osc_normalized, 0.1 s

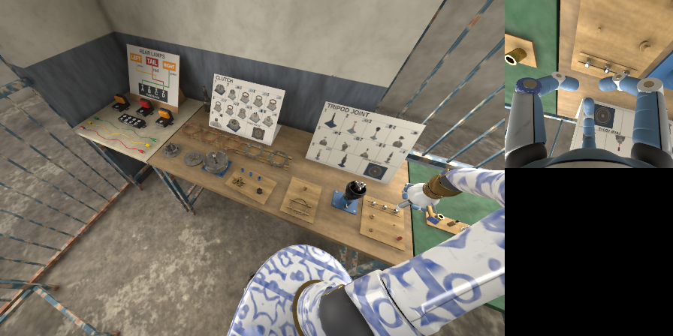R 558 -250 898, 19 -6 -98, 23 97 -1, 33, tips 0 -25 132, 21 12 132, -21 12 133. Base. Camera 6 181 1583, 54 25 -81, 42 -91 0

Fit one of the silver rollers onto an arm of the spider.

[0.007, -0.031, -0.097, 0.019, 0.083, 0.091, 0.54, 0.000, 0.000, 0.000, 0.000, 0.000, 0.000, 0.000, 0.000, 0.000, 0.000, 0.000, 0.000]
